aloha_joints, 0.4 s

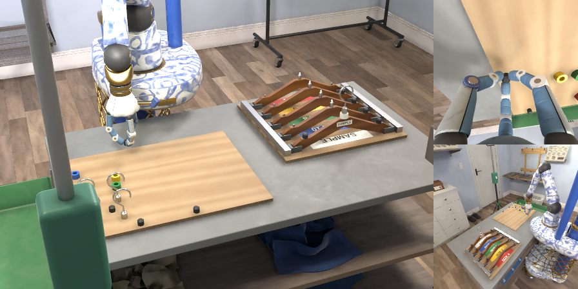R joints 26 27 5 133 -7 20 32, 369 -123 60, 0 0 -100, 68 -73 0, 11, tips 0 -13 146, 12 7 147, -12 6 146. Torso joints 479. Base. Camera 1873 -360 921, -82 28 -51, 33 94 -2
[0.450, 0.474, 0.083, 2.315, -0.120, 0.354, 0.561, 0.08, 0.000, -0.013, 0.146, 0.012, 0.007, 0.147, -0.012, 0.006, 0.146, 0.479, 0.000, 0.000, 0.000]

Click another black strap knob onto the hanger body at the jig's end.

[0.181, 0.401, 0.122, 2.378, -0.121, 0.374, 0.703, 0.00, 0.000, -0.004, 0.143, 0.001, 0.000, 0.140, 0.000, 0.000, 0.140, 0.479, 0.000, 0.000, 0.000]
